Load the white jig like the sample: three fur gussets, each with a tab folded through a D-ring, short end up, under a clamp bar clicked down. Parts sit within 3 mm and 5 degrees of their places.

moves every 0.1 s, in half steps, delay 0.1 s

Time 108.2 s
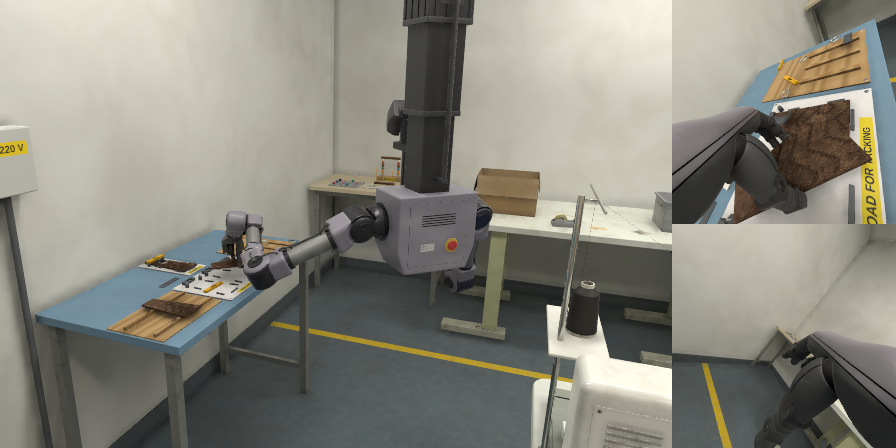C516 R595662810483588544469453582096t515488623i526605624m505606625r484606622l460602603e625694722 L403680729502600501532500405071t515497624i524410625m505412625r488457556l472460551e441654633

L491502500500538500500
L492502497500536500500
L493502495500538500500
L495502491499538498500
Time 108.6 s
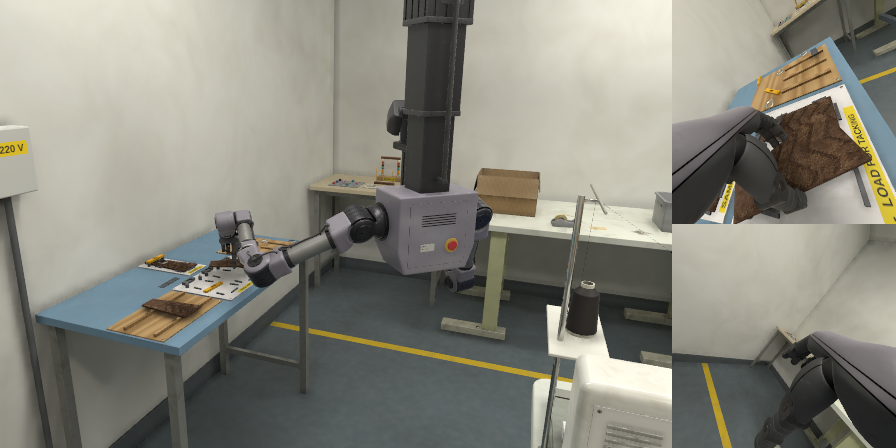C516 R595662810483588544469453582096t515488623i526605624m505606625r484606622l460602603e625694722 L402681729502600500504500400071t515497624i524410625m505412625r488457556l472460551e441654638

L496502488499536498500
L496502488500532500500
L497502490500528500500
L498500492500522500500
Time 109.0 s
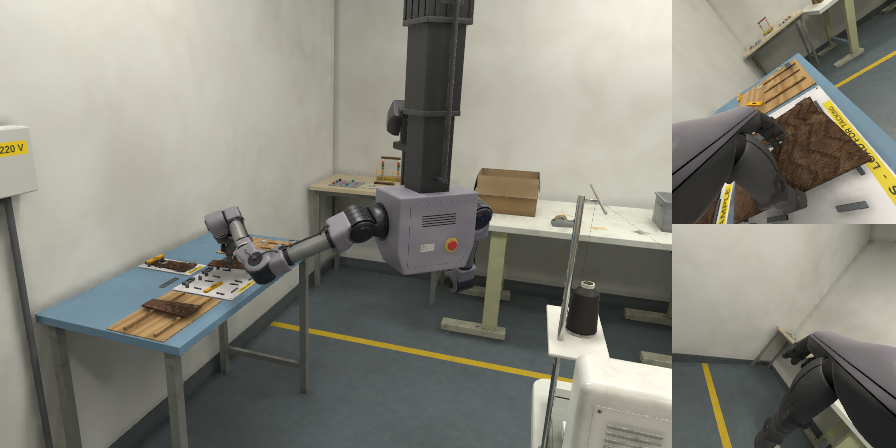C516 R595662810483588544469453582096t515488623i526605624m505606625r484606622l460602603e625694722 L401681727503600500477500403071t515497624i524410625m505412625r488457556l472460551e440653643

L499500494500516500500
hold
L499500498497502499500
hold
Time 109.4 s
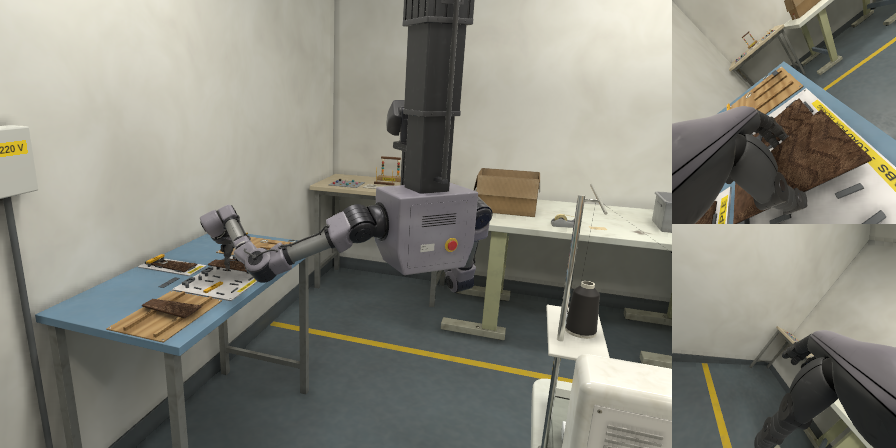C516 R595662810483588544469453582096t515488623i526605624m505606625r484606622l460602603e625694722 L400681725503600499465500406071t515497624i524410625m505412625r488457556l472460551e440653646

L501500502500500500500
hold
hold
L499516498506500499500
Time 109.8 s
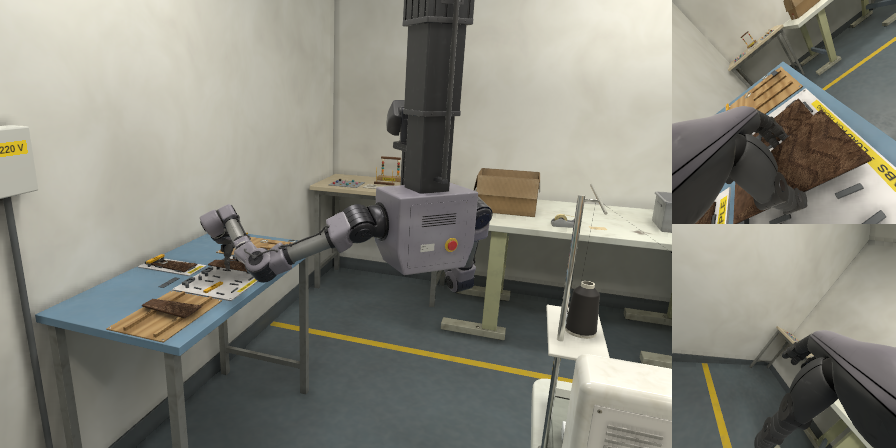C516 R595662810483588544469453582096t515488623i526605624m505606625r484606622l460602603e625694722 L400681725503600499465500406071t515497624i524410625m505412625r488457556l472460551e440653646

L498534496512500496500
L498540496512500496500
L497532499508500498500
L495522503506500499500
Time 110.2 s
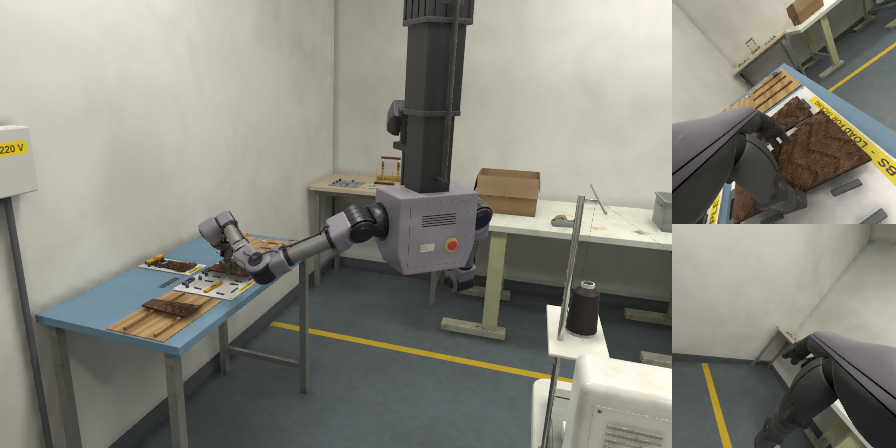C516 R595662810483588544469453582096t515488623i526605624m505606625r484606622l460602603e625694722 L400687725505600505465506407071t515497624i524410625m505412625r488457556l472460551e440654643

L491512505
L488506504
L488504504499500503500
L492504502500500504500
